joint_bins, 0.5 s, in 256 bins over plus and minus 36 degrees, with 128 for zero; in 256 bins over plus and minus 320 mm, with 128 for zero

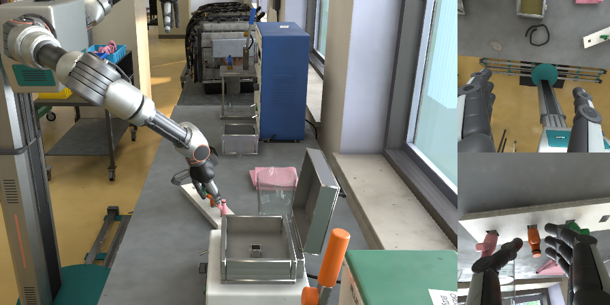R joints 82 49 -123 79 -80 28 89, 601 -304 59, 29 26 -92, -45 89 10, 35, tips 0 -27 145, 23 26 146, 0 26 147, -23 26 146. L joints 125 47 -100 106 -63 98 -31, 435 214 515, 0 0 -100, 0 -100 0, 126, tips 0 76 145, 23 -74 147, 0 -74 147, -23 -74 147. Torso joints 814. Base. Camera 635 -1645 735, 1 93 -37, 100 -1 0

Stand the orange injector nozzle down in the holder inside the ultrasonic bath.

127 128 128 127 129 128 127 65 128 129 128 128 127 128 128 127 128 128 127 128 128 128 128 128 128 128 128 255 128 128 128 128 128 128 128 128 128 128 128 128 128 128 128 128
